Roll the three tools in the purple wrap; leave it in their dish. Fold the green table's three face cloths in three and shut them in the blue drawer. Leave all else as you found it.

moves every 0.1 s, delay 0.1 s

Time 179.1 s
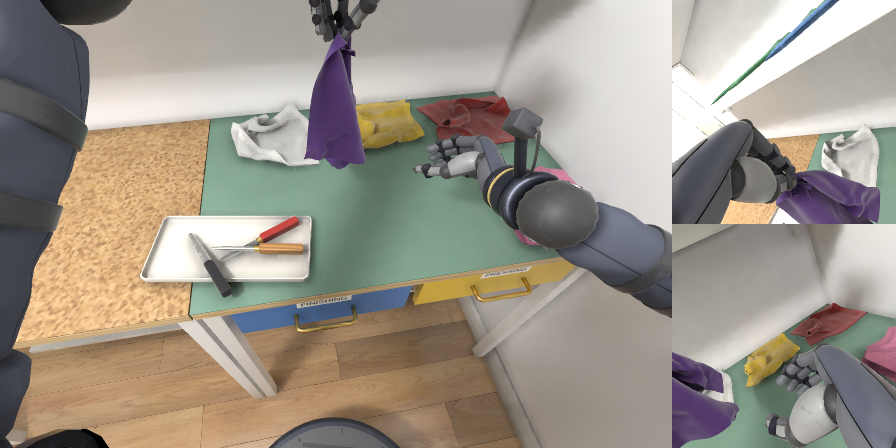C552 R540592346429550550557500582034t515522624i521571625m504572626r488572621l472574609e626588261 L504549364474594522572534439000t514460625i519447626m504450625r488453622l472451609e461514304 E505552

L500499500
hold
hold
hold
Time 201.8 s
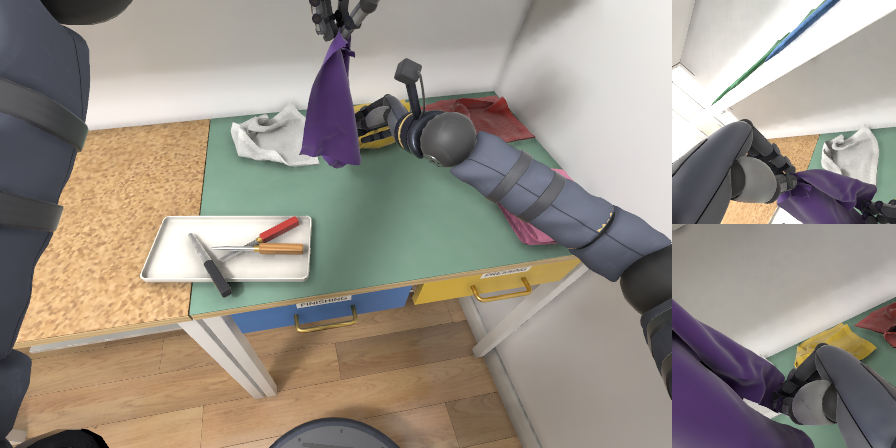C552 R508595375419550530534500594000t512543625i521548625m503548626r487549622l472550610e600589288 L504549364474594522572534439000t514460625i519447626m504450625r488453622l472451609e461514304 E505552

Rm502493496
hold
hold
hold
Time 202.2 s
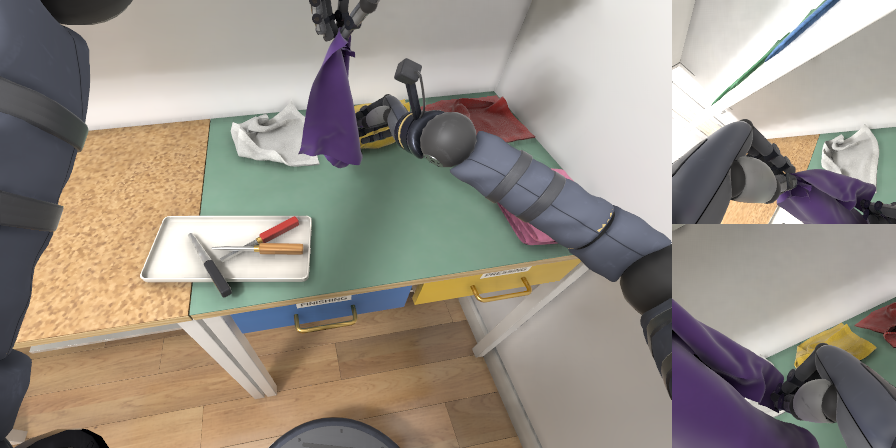C552 R508595375419550530534500594000t512544625i521548625m503548626r488547621l472549609e600589288 L504549364474594522572534439000t514460625i519447626m504450625r488453622l472451609e461514304 E505552

hold
hold
hold
hold
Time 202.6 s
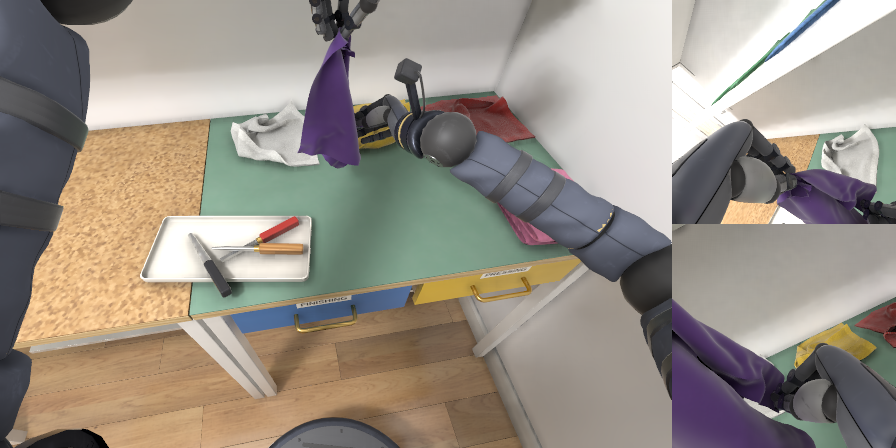C552 R508595375419550530534500594000t512544625i521548625m503548626r488547621l472549609e600589288 L504549364474594522572534439000t514460625i519447626m504450625r488453622l472451609e461514304 E505552

hold
hold
hold
hold
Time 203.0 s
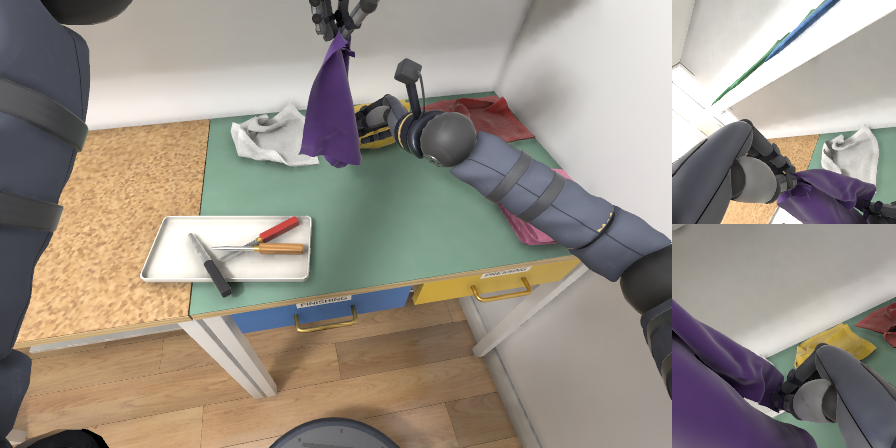C552 R508595375419550530534500594000t512544625i521548625m503548626r488547621l472549609e600589288 L504549364474594522572534439000t514460625i519447626m504450625r488453622l472451609e461514304 E505552

hold
hold
hold
hold
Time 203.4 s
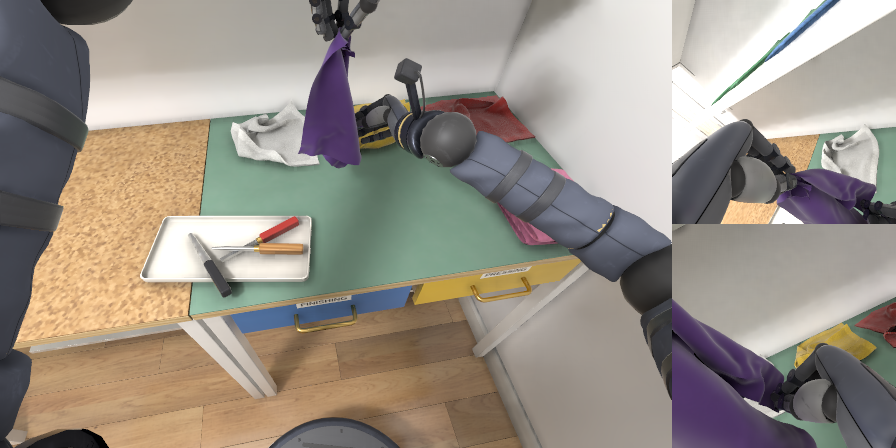C552 R508595375419550530534500594000t512544625i521548625m503548626r488547621l472549609e600589288 L504549364474594522572534439000t514460625i519447626m504450625r488453622l472451609e461514304 E505552

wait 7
R501500501t504517493i499493497m501497497r499503501l499503501
R501500502t503498499i500510502m501510500r499510501l498514502
R502499503t503481500i501523501m500522500r499526501l499526501
R501499503t503478500i501526501m500523500r499529501l501526499
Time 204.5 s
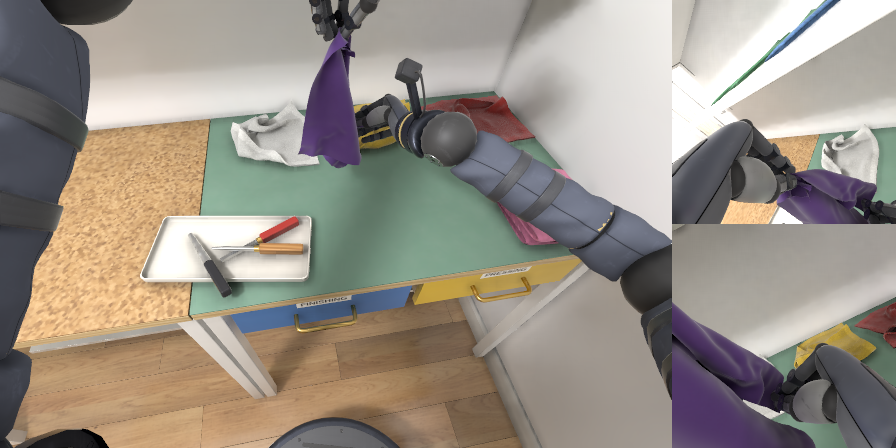C552 R508595375419550530534500594000t513543624i521552626m503554625r487554622l470558611e600588288 L504549364474594522572534439000t514460625i519447626m504450625r488453622l472451609e461514304 E505552

R502500503t501477500i500519499m501518500r501518499l502516498
R501500502i499511499m501510500l502507498
R501499502r501501499
R501499503
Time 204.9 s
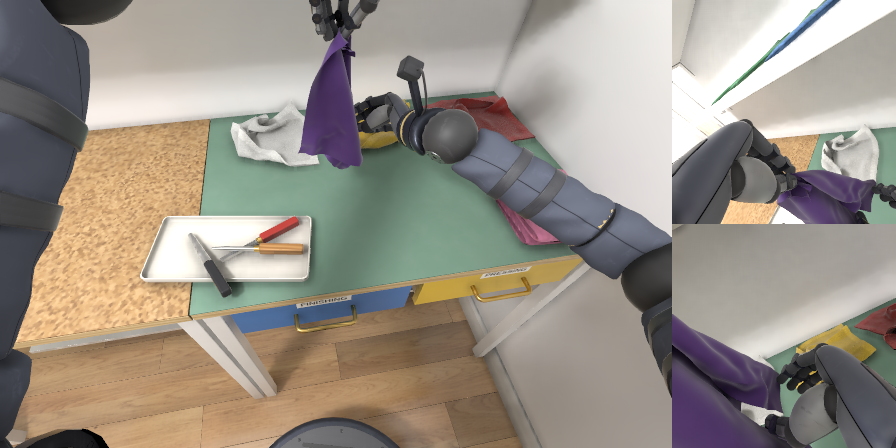C552 R509595377419550530534500594041t515519625i521575626m504576626r487577622l472579609e600588289 L504549364474594522572534439000t514460625i519447626m504450625r488453622l472451609e461514304 E505552

R501499503
R501499503500499500500
R501499503500498500500
R501499503500497500500
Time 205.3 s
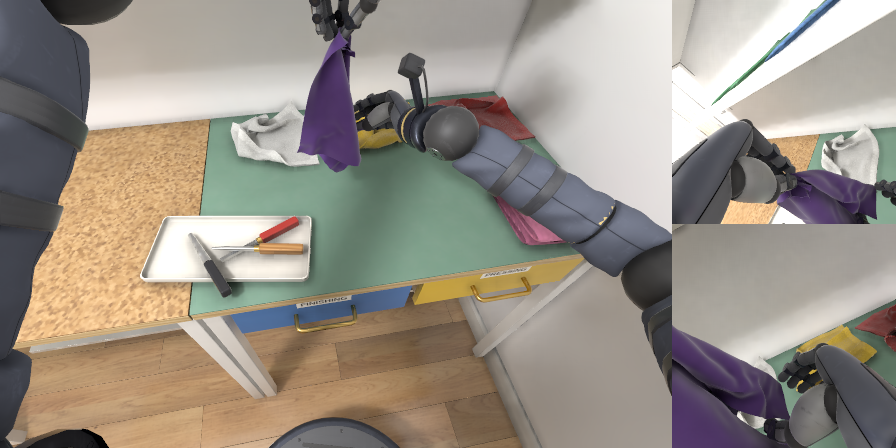C552 R509594378418550529534500594046t515517624i521578626m504577626r488578622l473580609e600587289 L504549364474594522572534439000t514460625i519447626m504450625r488453622l472451609e461514304 E505552

R501499503500496500500
R501500504500496500500
R501499504500497500500
R501499503500497500500
